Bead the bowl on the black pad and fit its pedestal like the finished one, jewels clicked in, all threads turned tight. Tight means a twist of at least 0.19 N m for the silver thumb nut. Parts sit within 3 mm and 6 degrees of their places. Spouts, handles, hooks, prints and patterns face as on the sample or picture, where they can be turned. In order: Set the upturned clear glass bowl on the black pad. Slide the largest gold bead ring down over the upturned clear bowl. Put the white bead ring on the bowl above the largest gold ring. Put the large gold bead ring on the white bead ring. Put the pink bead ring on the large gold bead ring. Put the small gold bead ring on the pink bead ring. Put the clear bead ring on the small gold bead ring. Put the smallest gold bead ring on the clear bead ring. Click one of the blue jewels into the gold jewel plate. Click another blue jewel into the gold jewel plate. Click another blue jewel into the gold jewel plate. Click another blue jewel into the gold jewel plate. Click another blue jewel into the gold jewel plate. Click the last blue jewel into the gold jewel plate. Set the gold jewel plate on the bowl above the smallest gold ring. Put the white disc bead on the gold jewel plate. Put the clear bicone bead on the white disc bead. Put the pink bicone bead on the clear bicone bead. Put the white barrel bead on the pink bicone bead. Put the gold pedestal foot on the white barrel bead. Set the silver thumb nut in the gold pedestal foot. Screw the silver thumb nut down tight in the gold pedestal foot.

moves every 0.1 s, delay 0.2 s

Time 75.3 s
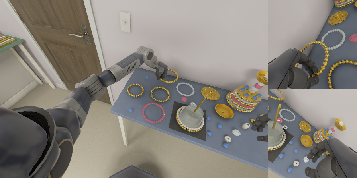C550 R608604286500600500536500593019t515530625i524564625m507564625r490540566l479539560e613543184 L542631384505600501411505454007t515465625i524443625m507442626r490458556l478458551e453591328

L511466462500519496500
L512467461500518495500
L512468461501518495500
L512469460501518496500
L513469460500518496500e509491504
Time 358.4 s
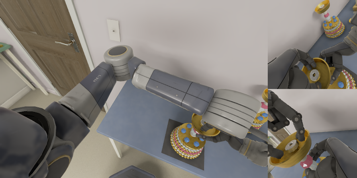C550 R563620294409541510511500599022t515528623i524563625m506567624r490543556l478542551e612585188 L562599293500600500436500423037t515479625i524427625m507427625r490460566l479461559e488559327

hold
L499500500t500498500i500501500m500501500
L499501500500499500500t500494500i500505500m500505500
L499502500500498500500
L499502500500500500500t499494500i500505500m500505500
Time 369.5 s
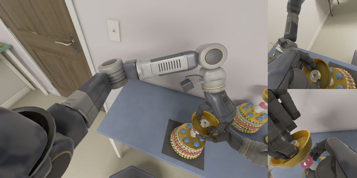C550 R563620294409541510511500599022t516528623i524564625m506567624r490543556l478542551e612585187 L562599293500600500442500581036t516479624i524428625m506428625r490460561l479461555e478573330

L499499499500454500500r500500502e492492503
L499499499500454500500r500500502e502498500
L499500499500453500500r500500502l500500501
L500500499500452499500l500500501
L500499499500452499500e532482491
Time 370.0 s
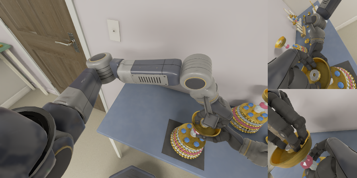C550 R564620294409541510511500599022t516528623i524564625m506567624r490543556l478542551e612585187 L562599294499600500401499517037t515479624i524427625m506428625r490460564l479462558e470569333

L499499499500452500500l500499501e537476488
L499499500500460500500
L500499500500473500500
L499499500500486500500e513494493
L498500500500495500500
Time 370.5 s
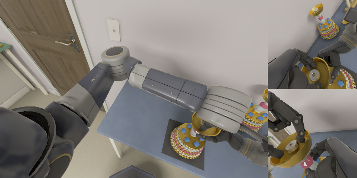C550 R564619294409541510511500599022t516528623i524564625m506567624r490543556l478542551e612585187 L562599293500600500429500429037t515479624i524427625m506427625r490460566l478461559e486560328

hold
hold
Li500501500
L498501499500499500500t500496500i500505500m500504500
L498502499500498500500
L498501499500500500500t500496500i500505500m500504500
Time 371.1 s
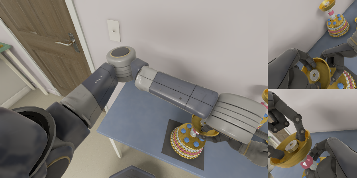C550 R564620294409541510511500599022t516528623i524564625m506567624r490543556l478542551e612585187 L562599293500600500439500421037t515479624i524427625m506427625r490460566l478461560e489560326

L499500500500503500500t500496500i500505500m500504500
L499500500500508500500i500506500m500504500
L498500499500515500500t500497500i500501500m500499500
L498500498500529500500t500497499i499502499m500501499
Rt493514496i500496499m499490497 L498500499500542500500t500492498i499505498m500503498r500499498l501500498e463508515
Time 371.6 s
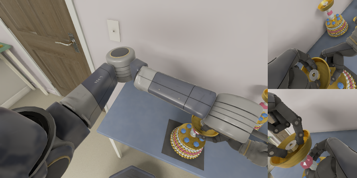C550 R564620294409541510511500599022t516528623i524564625m506567624r490543556l478542551e612585187 L562600294500600500436500423026t515474624i524434626m506433625r490460566l478461560e488560327

L497499500500547500500t500489497i499507498m500507498r500500497
L497499500500548500500l501500497
L498499500499548500500i499507498m500507498r500500497
L499499500499547499500r500500497l501500498
L499499500499546499500l500500498
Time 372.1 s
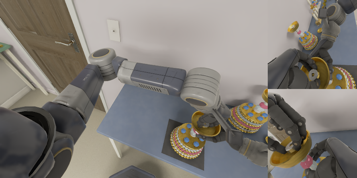C550 R564620294409541510511500599022t515528624i524564625m506567625r490543556l478542551e612585187 L562600293499600500401499488023t516472624i524435625m506433625r490460563l479461557e472566333

L499499500500546499500t498492498i499504499m500504499r500500497l500500498
L499499500500547500500l500500498e523504493
L499499500500547500500t498490498i499505499m500505499r499500497l500499498
L500498500500537499500t498489497r499499498l500499498
L500498499500524499500t498490498
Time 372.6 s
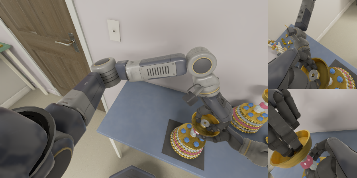C550 R564620294409541510511500599022t515528624i524564625m506567625r490543556l478542551e612585187 L562600293499600500428499570023t516473624i524435625m506433625r491460559l479461554e475573331

L499499499500513500500t499496499i500502499m500502499r501500500l500501500
L499499499501506500500t500500499i500499500m500499500r501501501l500501501
L499498500501501500500t500501500i500497500m500497500
L499498500500498500500t500502500i500496500m500496500r500500501e499497501
L499498499500493500500t500503500i500495500m500495500e495497503
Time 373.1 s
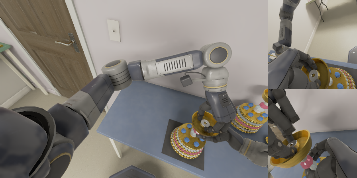C550 R564620294409541510511500599022t515528624i524564625m506567625r490543556l478542551e612585187 L562600293500600500463500593025t517474624i524435625m506433625r491460558l478460553e483573328

L498498499500487500500t500504500
L498499500501474500500
L498500500501460500500t500501500e473500509
L498500499500454500500
L498499498499454500500i500498500r500500501l501500501
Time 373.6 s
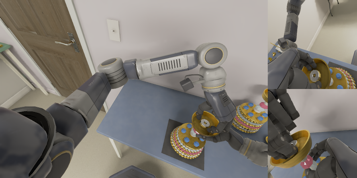C550 R564620294409541510511500599022t515528624i524564625m506567625r490543556l478542551e612585187 L562599294500600500442500582035t517479624i524430625m506428625r491460559l478460553e478572330

L499499498500454500500e490492504
L500499499500454500500t499500500r500500502l500500502e503495500
L500499499500454500500l500501502
L499500499500453500500r499500502l500501503
L499499500500451499500t499500500r499500502
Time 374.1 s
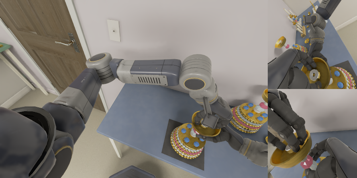C550 R564620294409541510511500599022t515528624i524564625m506567625r490543556l478542551e612585187 L562599293499600500400499508036t517479624i524428625m506428625r491460560l479461554e470569333

L500499500500451499500e538477487
L500499499500460500500r500500502l500500502
L499499500500473500500r500500502
L498500500500486500500r500500502
Lr500500502l500499501
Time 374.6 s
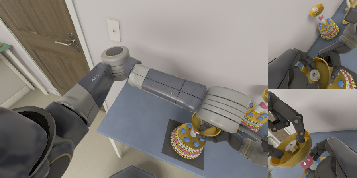C550 R564620294409541510511500599022t515528624i524564625m506567625r490543556l478542551e612585187 L562599293500600500430500429036t515479624i524428625m506428625r490460563l479462558e486561328

L498499499501499501500
hold
L499500499500500500500i500501500m500501500
L499501500t500496500i500505500m500505500e499497501
L499502500500499500500
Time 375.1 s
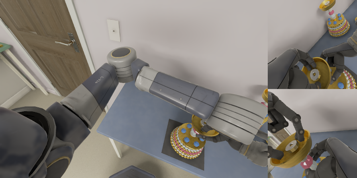C550 R564620294409541510511500599022t515528624i524564625m506567625r490543556l478542551e612585187 L562599293500600501439500420036t515479624i524428625m506428625r490460566l478461559e490560326

L499502500t500496500i500505500m500505500
L499501499500501500500t500497500i500505500m500502500
L499500499500506500500t500497500i500505500m500499500
L498500499499512500500t500497500i499500500m500499500
L498500499499523500500t500498499i499502499m500502499
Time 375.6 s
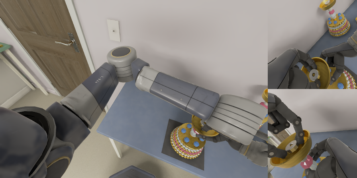C550 R564620294409541510511500599022t515528624i524564625m506567625r490543556l478542551e612585187 L562600294500600500440500420027t515475624i524433625m506432625r490460566l478461560e489559326

L498500499500537500500t500494499i499504499m500505499r500499498l501500499e466508515
L498499500500546500500t500492498i500507498m500506498r500500497l501500497
L498499500500548500500t499491498
L498499500499548499500t499490497i499507498m500506498r500500497l501500497e473516506
L498499500499547499500t499489497r500500497
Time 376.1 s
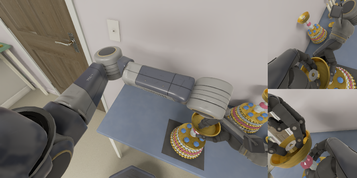C550 R564620294409541510511500599022t515528624i524564625m506567625r490543556l478542551e612585187 L562600293499600500407499463024t516473624i524434625m506433625r490460564l479461558e476563331

L499499500500546499500l501500498
L499499500500546499500r500500497l500500498
L499499500499546500500l500500498
L499499500499547500500
L499499500500542500500r500499498l500499498e528497491
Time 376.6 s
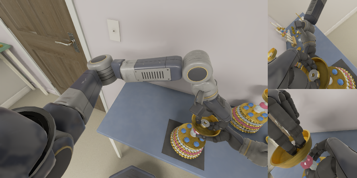C550 R564620294409541510511500599022t515528624i524564625m506567625r490543556l478542551e612585187 L562600293500600501413499550023t516473624i524435625m506433625r490460560l479461555e471572332

L499498499500530500500
L499498499500517500500t499494499i500503499m500503499r500500499l500500499
L499499499500508500500t500499500i500501500m500501500r500501501l500501501
L499498499500503500500t500501500i500499500m500498500
L499498499500500500500t499502500i500497500m500497500
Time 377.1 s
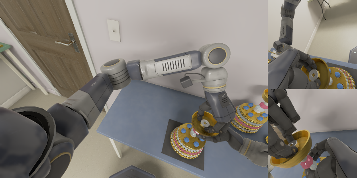C550 R564620294409541510511501599022t515528624i524564625m506567625r490543556l478542551e612585187 L562600294500600500460500592024t516473624i524435625m506434625r491460557l479460552e482572328

L499498499500496500500t499503500i500496500m500496500
L499498500500490500500t499503500i500496500m500496500
L498498500500479500500e483499507
L498499499501465500500t500501500m500497500
L498500499501456500500m500499500
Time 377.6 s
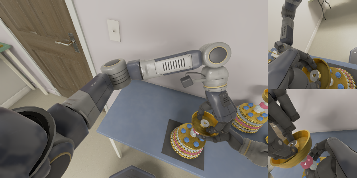C550 R564620294409541510511501599022t515528624i524564625m506567625r490543556l478542551e612585187 L562600294500600500456500590032t516477624i524431625m506430625r491461559l478461553e482572328

L499500499500454500500i500498500m500499500r500500503l500500503
L499500499500454500500
L499500499500454500500l501500502e496495502
L499499499499453499500r500500501l501500501
L500499499500452499500
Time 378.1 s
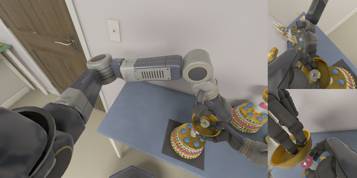C550 R564620294409541510511501599022t515528624i524564625m506567625r490543556l478542551e612585187 L562600294499600501405499532035t516478624i524428625m506428625r491461561l478461555e470569333

L500499499500452500500
L500499499500452500500t499501500r500500502l500500502e535480490
L500499500500456500500e538479485
L499499500500468500500
L498499500500481500500i500499500r499499501l500500501
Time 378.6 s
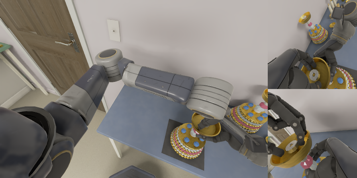C550 R564620294409541510511501599022t515528624i524564625m506567625r490543556l478542551e612585187 L562599293500600500416500445036t516478624i524428625m506427625r491461562l479461557e481563330

L498500500500491501500r499499501l500500501
Lr500499501
Lr500500501
hold
Lt500495500i500505500m500504500r500500501l500500501
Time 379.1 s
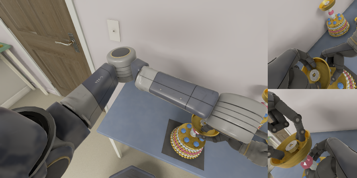C550 R564620294409541510511500599022t515528624i524564625m506567625r490543556l478542551e612585187 L562599293500600500439500421037t515479624i524427625m506427625r490460565l479461559e489560326

L498502500500499500500
Li500505500m500504500
L499501499t500496500i500505500m500504500
L499500499500503499500t500496500i500505500m500504500
L499500499500509499500t500501500i500502500m500499500
L498500499500518500500t500495499i499502499m500502499l501500499e484499508
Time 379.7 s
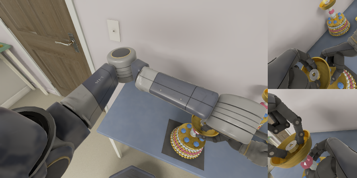C550 R564620294409541510511501599022t515528624i524564625m506567625r490543556l478542551e612585187 L562600294500600500440500420027t515474624i524433625m506432625r490460566l478461560e490560326

L498500499500532501500t501488497i499505498m500505498r500500497l501500497
L498499499500544500500t501483495i499508497m500508497
L497499499499548499500i499508498r500500497e463515511
L498499500500548499500i499509498m500508498r500500497l501500497
L499499500500547499500
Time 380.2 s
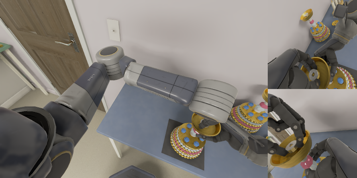C550 R564620294409541510511500599022t515528624i524564625m506567625r490543556l478542551e612585187 L562600293499600500410499457023t516472624i524434625m506433625r490460564l479461557e478563331

L499499499500546500500t500485496r500500497
L499499500500546500500i498508498r500500497l500500498
L498499500500546500500
L498499500500547499500
L499499499500546499500r499499498l500499498e530500491
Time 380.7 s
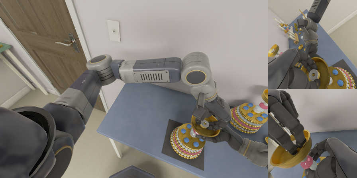C550 R564620294409541510511501599022t515528624i524564625m506567625r490543556l478542551e612585187 L562601293499600500410499543023t516472624i524435625m506434625r491460560l479461554e470572332

L499499499500535500500
L499499499500522500500t499488497i499506498m500505498r500499499
L498499499501512500500t499496499i500502499m500502499r500500501l500501501
L498499499501505500500t500501500i500499500m500499500
Lt500502500i500498500m500498500r500501501
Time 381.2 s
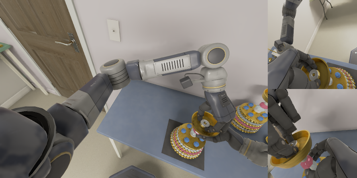C550 R564620294409541510511501599022t516528624i523564625m506567625r490543556l478542551e612585187 L562600294500600499459501591023t517473624i524435625m506434625r490459557l479460552e482573328

L498498499500497500500t500503500i500496500m500496500
L499498499500491500500t500503500i500495500m500495500e493499503
L499498500501484500500t499504500i500495500r500500502l501500502
L498499500501471500500m500496500r500499505l500499504
L498500499500459500500t499502500i500498500l500500504e471499510
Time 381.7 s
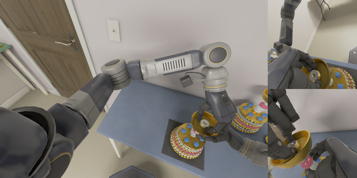C550 R564620294409541510511501599022t515528624i523564625m506567625r490543556l478542551e612585187 L562600293500600499458500591031t517477624i524431625m506430625r490460558l478461553e482572328

L498500499500454500500r500500503l500500503
L499499499500454500500r500500502
L500499499500454499500r500500502l500500502e493496502
L499500499500454500500r500500502
R498502499 L499500499500453500500r500500502
